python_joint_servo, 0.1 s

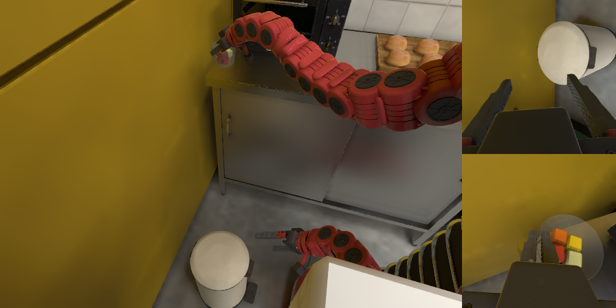R joints -2 21 23 11 23 -20 -9, 773 -550 1005, 66 -40 -63, -44 -89 11, 6. L joints -86 -6 11 23 -27 -24 12, 422 -48 636, 72 -10 -68, -69 -6 -72, 80. Torso joints 703. Camera 406 361 1509, 22 -64 -74, -95 -31 -1
right.servo_j([-0.034, 0.359, 0.404, 0.187, 0.395, -0.349, -0.165])
right.gripper.move(0.006)
left.servo_j([-1.492, -0.098, 0.200, 0.401, -0.463, -0.414, 0.217])
left.gripper.move(0.080)
torso.move(0.703)

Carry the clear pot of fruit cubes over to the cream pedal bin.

right.servo_j([-0.090, 0.281, 0.435, 0.269, 0.450, -0.388, 0.028])
right.gripper.move(0.000)
